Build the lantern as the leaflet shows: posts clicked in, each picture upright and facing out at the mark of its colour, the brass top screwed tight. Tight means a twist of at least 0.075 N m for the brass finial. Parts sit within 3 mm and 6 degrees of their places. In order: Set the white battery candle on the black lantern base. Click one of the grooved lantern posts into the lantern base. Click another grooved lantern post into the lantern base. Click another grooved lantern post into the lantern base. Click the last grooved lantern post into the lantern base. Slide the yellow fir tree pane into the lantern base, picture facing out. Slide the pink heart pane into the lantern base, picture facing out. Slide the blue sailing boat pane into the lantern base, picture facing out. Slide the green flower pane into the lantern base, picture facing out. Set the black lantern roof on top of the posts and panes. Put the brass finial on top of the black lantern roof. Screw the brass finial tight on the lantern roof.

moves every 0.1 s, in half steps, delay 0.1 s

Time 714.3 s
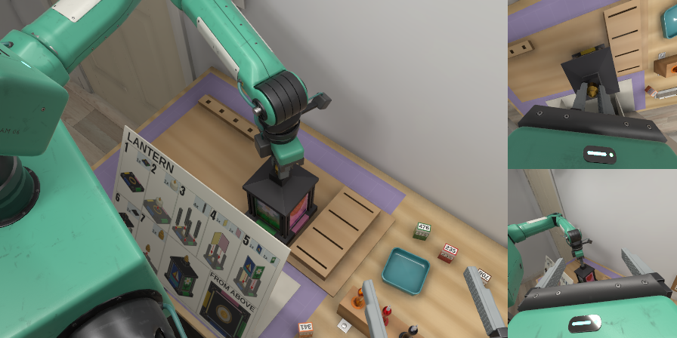C557 R541645300489507599599499511110e504715209 L504715383500600501525501403021e450641455

L497502500498612501500
L497502500497614500500e500496500
L497502500497614500500
L497502500500614500500
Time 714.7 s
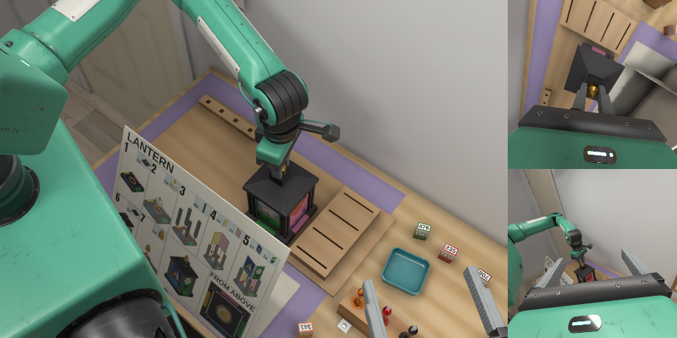C557 R541645301489507599599499511110e504715209 L504715383499600501445500417021e450640455

L497502500500614500500
L497502500498614501500
L497502500498612501500e502496499
L494502499498612501500
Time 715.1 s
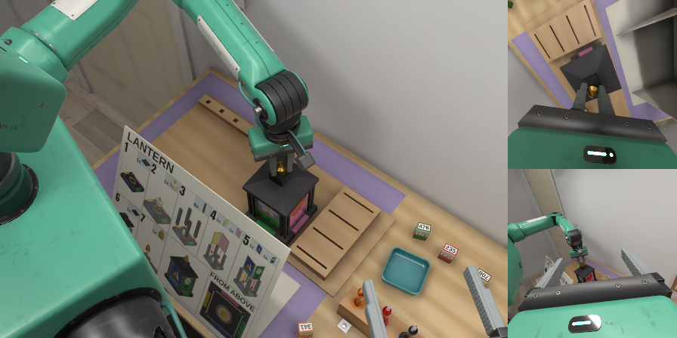C557 R541645301489507599599499511110e503715210 L505715383499600501401499486021e450640455

L494502499500614500500
L494502499500614500500
L496502501500614503500
L496502501500614503500e505494496
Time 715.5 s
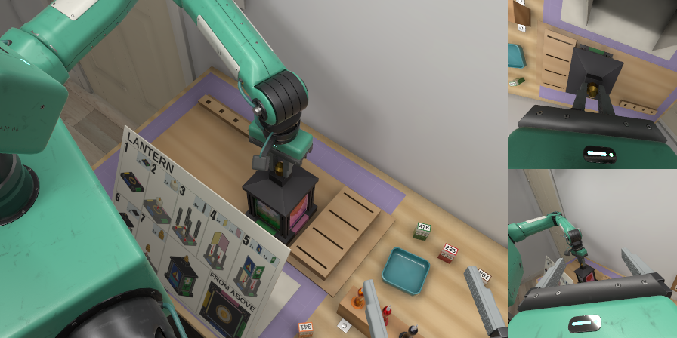C557 R541645300489507599599499511110e504715209 L505715383500600501424499564021e450639455

L496500501500614500500
L496500501500612500500
L496500501500614500500
L496500501500614500500e503496497
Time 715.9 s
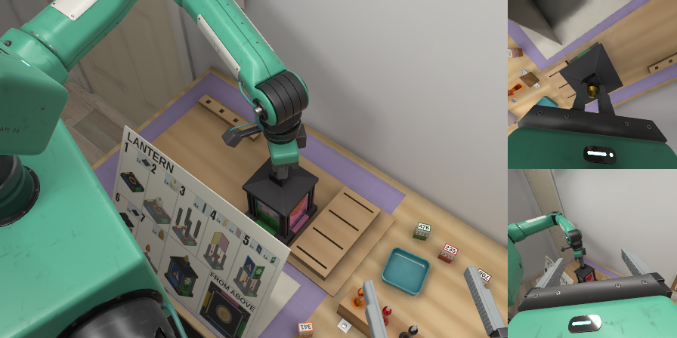C557 R541645300489507599599499511110e504715209 L505715383499600501497499600021e450638455

L496500501501606502500
L496500501501566502500
L496500501500524500510
L496500501500504500508
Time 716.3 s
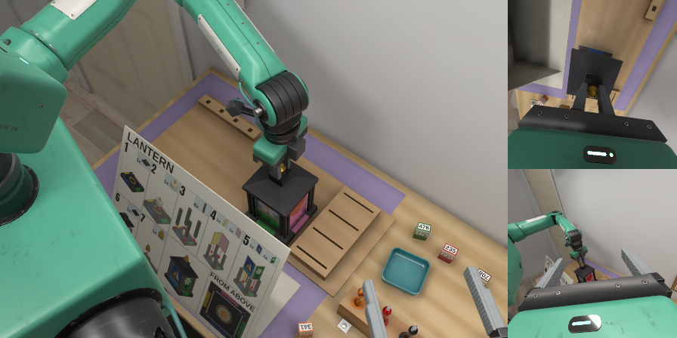C557 R541645300489507599599499511110e504715209 L505715383499600501563500578021e451637455

hold
hold
hold
hold
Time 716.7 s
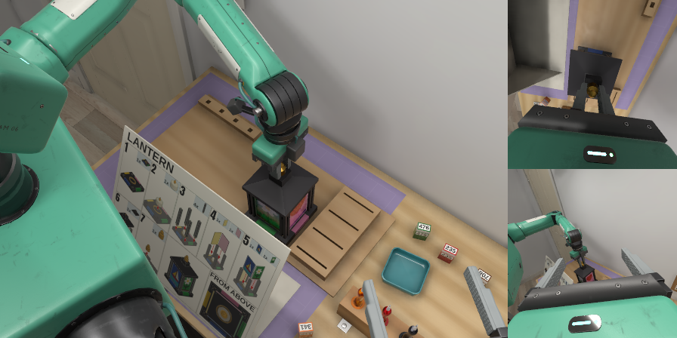C557 R541645300489507599599499511110e504715209 L505715383499600501564500577023e451638455

hold
hold
L497498500500492500500
L498498501500454500500
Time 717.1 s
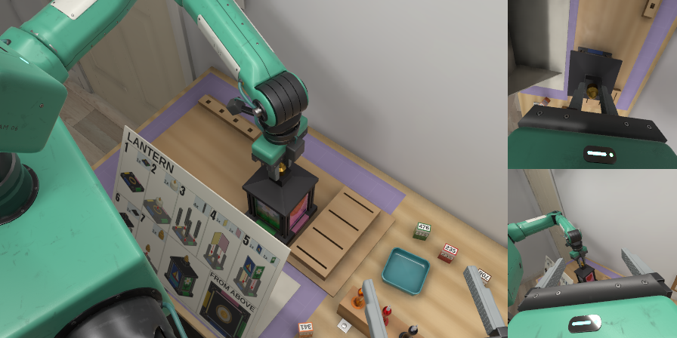C557 R541645301489507599599499511110e504715209 L504715383499600501564500577029e451638455

L498498501500412500500
L497498500500392500500e502500499
L497498500500388500500
L497498500502388499500
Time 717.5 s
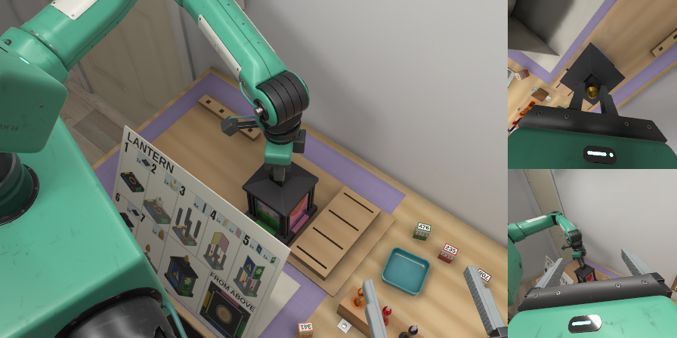C557 R541645301489507599599499511110e504715209 L504715383498600501505499600029e451638455

L497498503502388499500
L496498501499388498500
L497500500499388498500e498500501
L497500500500388500500
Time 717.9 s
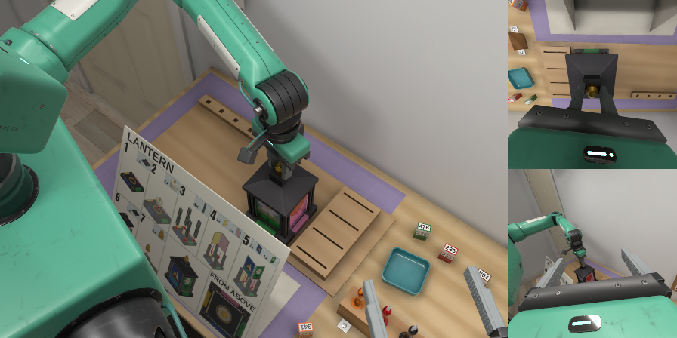C557 R541645301489507599599499511110e504715209 L504715383499600500429499571029e450639455

L497498500500388500500
L497498500500388500500
L498498501502388499500
L498498501502388499500e502500499
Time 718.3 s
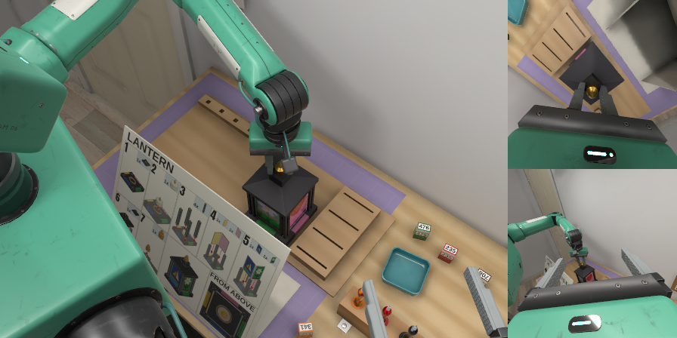C557 R541645300489507599599499511110e503715210 L504715383499600500400499495029e450639455

L497498500500388500500
L497498500500388500500
L497500500500388500500e502502499
L496500501502388499500
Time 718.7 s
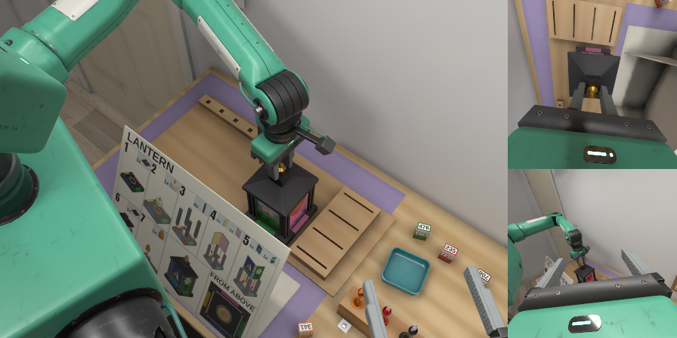C557 R541645300489507599599499511110e504715209 L504715383499600500436499423029e450640455

L496498501502388499500
L497498500502388499500
L498498501500388500500e500504500
L498498501500388500500
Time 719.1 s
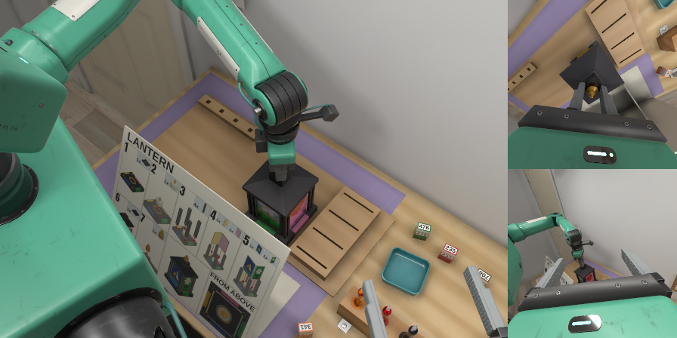C557 R541645301489507599599499511110e504715209 L504715383499600501514501401029e450641456

L498498501502388499500
L497500500502388499500
L496500501500396500500e500502500
L496498501500434500500
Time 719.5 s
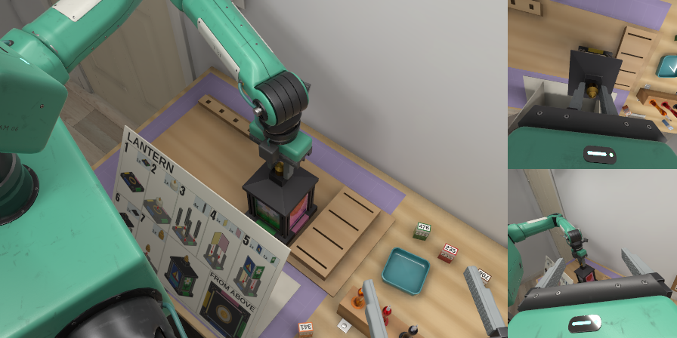C557 R541645300489507599599499511110e504715209 L504715383499600501583501444029e450642456

hold
hold
hold
L497500500500500500495
hold
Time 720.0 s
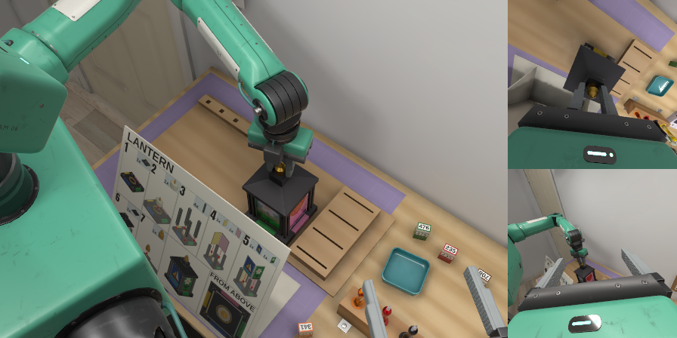C557 R541645300489507599599499511110e504715209 L504715383499600501592501460029e450641456

L497498500500500500495
hold
L497498503499500498495
hold
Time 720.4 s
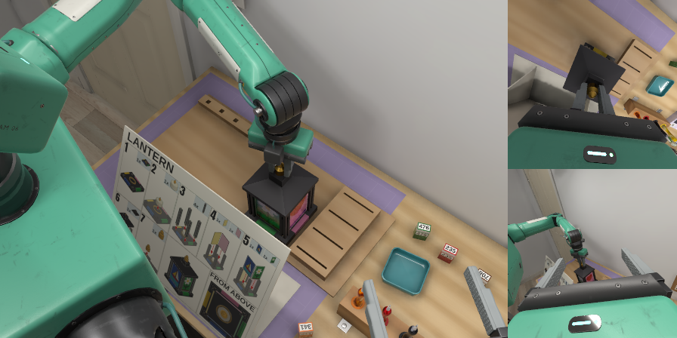C557 R541645301489507599599499511110e504715209 L504715383499600501592501460021e450641455

L497500500500526500500
L497502500500570500500
L497502500500602500500
L496504501500614500500e502498499
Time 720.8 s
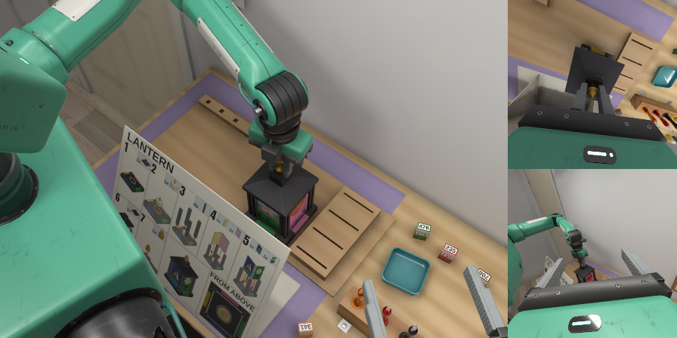C557 R541645301489507599599499511110e504715209 L504715383499600501580501440021e450642456

L496504501500616500500
L497504500500614500500
L497504500498614501500e503496497
L496504501498616501500
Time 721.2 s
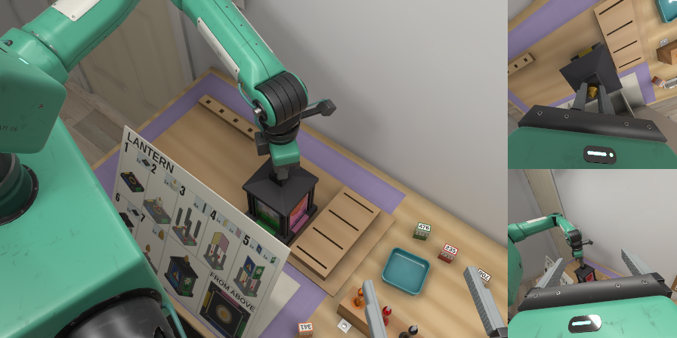C557 R541645300489507599599499511110e504715209 L504715383500600501508501400021e450641455

L496504501500616500500
L497504500500614500500
L497504500498614501500e503496497
L496504501498616501500
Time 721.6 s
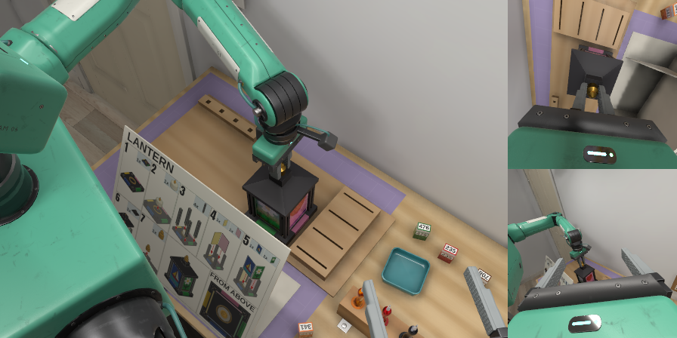C557 R541645300489507599599499511110e504715209 L504715383499600501430500428021e450640455

L496504501498616501500
L496504501498616501500
L496504501498614501500e502498499
L496504501500614500500
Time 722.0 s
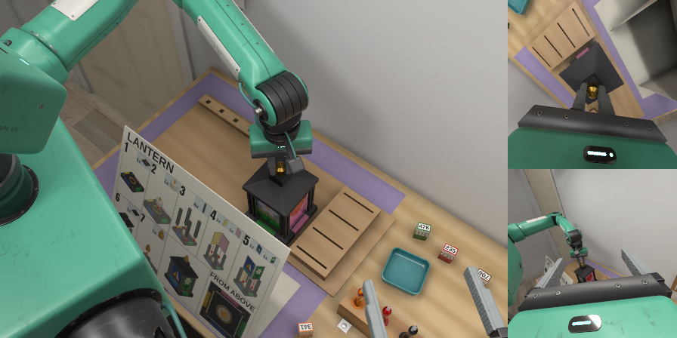C557 R541645300489507599599499511110e504715209 L504715383499600500400499506021e450639455

L496504501500616500500
L496504501498614501500
L496504501498614501500e502500499
L496504501500616500500
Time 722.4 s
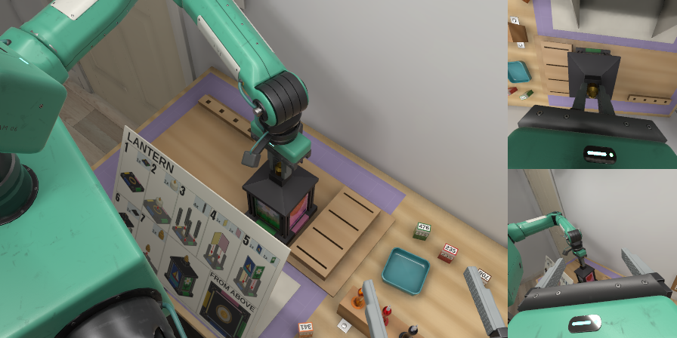C557 R541645300489507599599499511110e504715209 L504716383499600500438499579021e450639455

L496502501500616500500
L496502501500616500500
L496502501500592500500e503494497
L497500500500546500500
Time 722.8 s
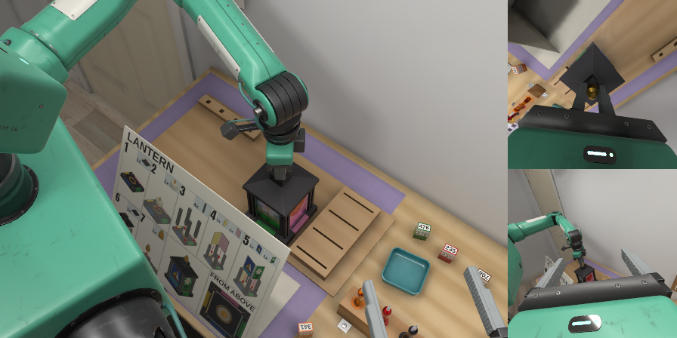C557 R541645300489507599599499511110e504715209 L504716383499600500518500598022e450638455

hold
hold
hold
L497500500500530500500
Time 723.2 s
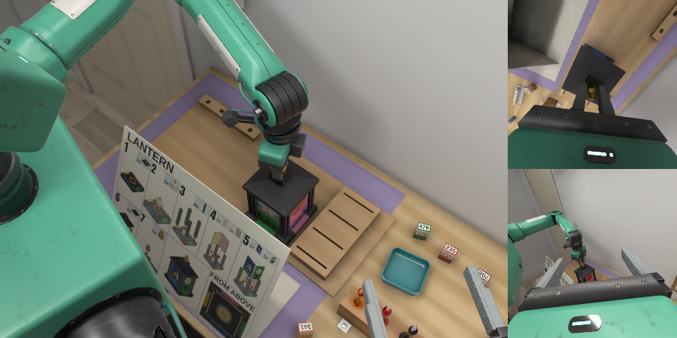C557 R541645301489507599599499511110e503715210 L504716383499600501537500593021e451637455

L497500500500554500500
L497500500500540500500
hold
L497500500500504500500
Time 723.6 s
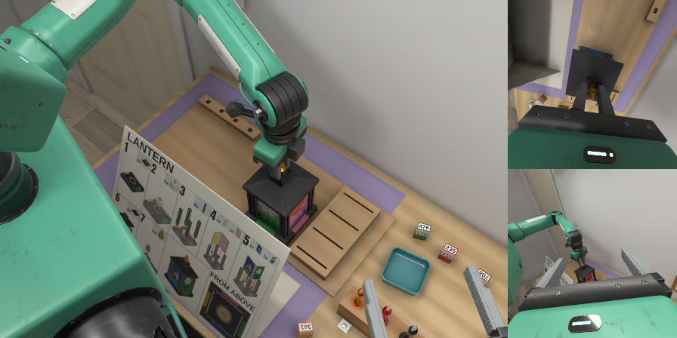C557 R541645301489507599599499511110e503715210 L504716383499600501559500580021e451637455

hold
L497500500500500500505
hold
L497500500499500498490
L497498500
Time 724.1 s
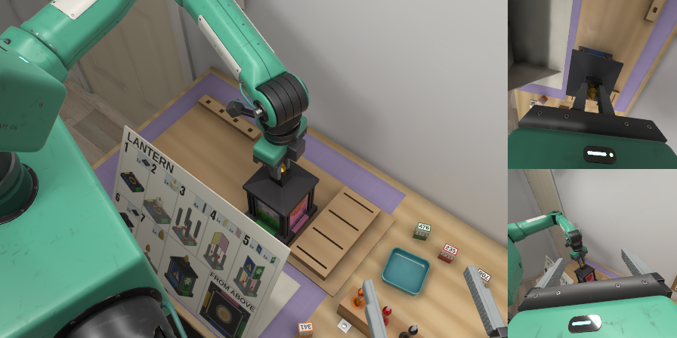C557 R541645301489507599599499511110e503715210 L504716383499600501560500580021e451637455

L497496500500500500519
hold
hold
hold
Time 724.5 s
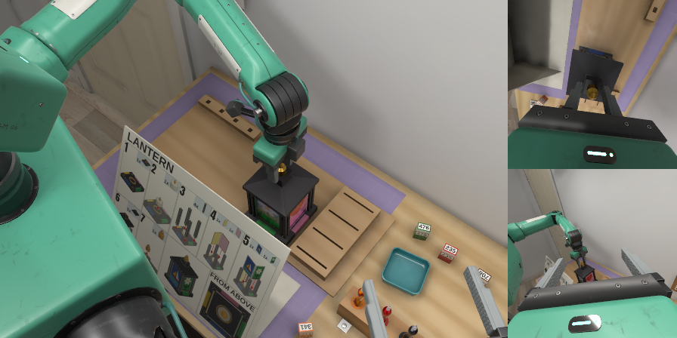C557 R541645300489507599599499511110e503715210 L504716383499600501560500580040e451637455

L498496501
L497482500
L497462500
L494442502
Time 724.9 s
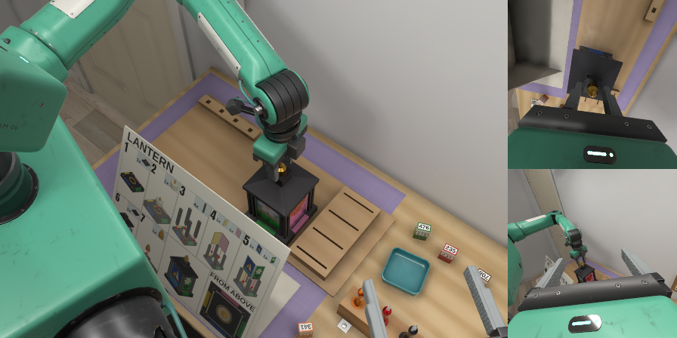C557 R541645301489507599599499511110e503715210 L504713383499600501560500580040e451637455

L488432507500498500506
L471438524500488500500
L452452542500478500507e439468530
L438470557500472500500
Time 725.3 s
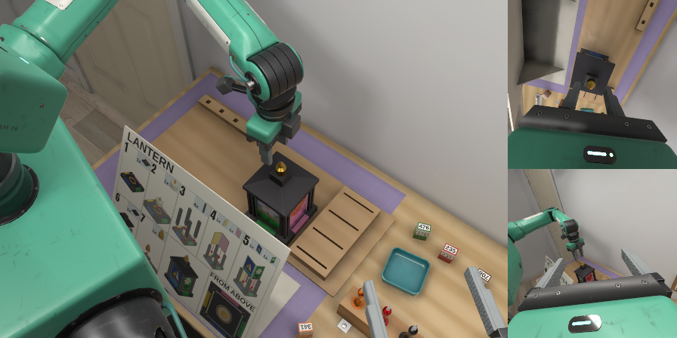C557 R541645300489507599599499511110e503715210 L501700386499600501555500583052e446630457

L430480563500468500505
L429484562500468500500
L434486558500470500503
L449490545500476500500
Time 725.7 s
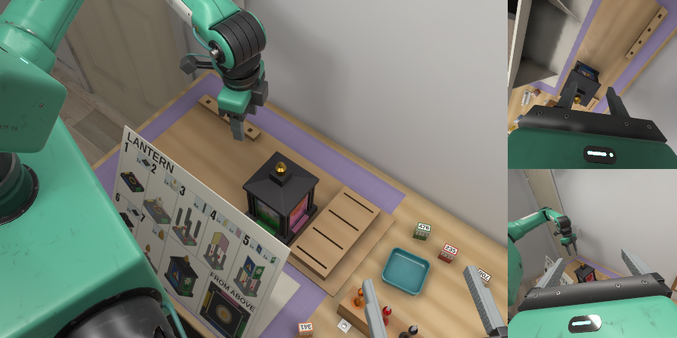C557 R541645301489507599599499511110e504715209 L486696399499600500534500594060e427627466

L465492529500484500500e452498511
L482496515501492502500e478496505
L494498505e496496501
hold
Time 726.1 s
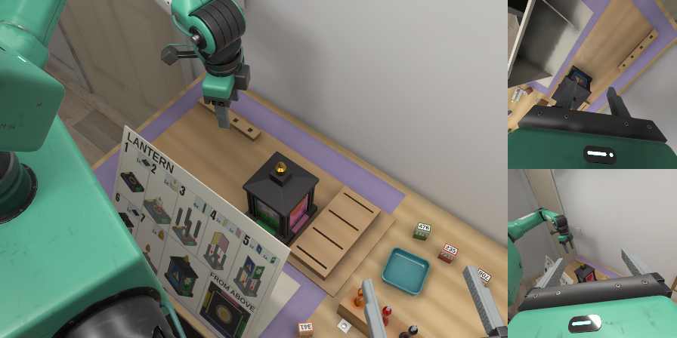C557 R541645301489507599599499511110e503715210 L480695405499600501525500597060e415627469

hold
hold
hold
hold
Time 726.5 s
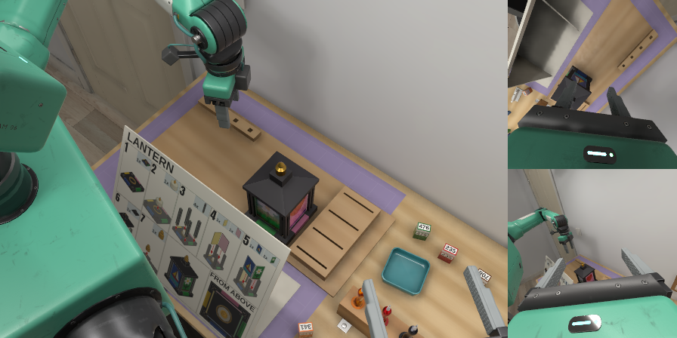C557 R541645301489507599599499511110e504715210 L480695405499600501525500597060e415627469

hold
hold
hold
hold
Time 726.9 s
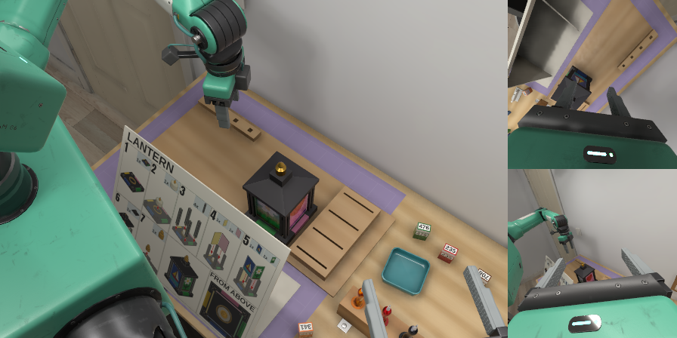C557 R541645301489507599599499511110e504715210 L480695405499600501525500597060e415627469

done
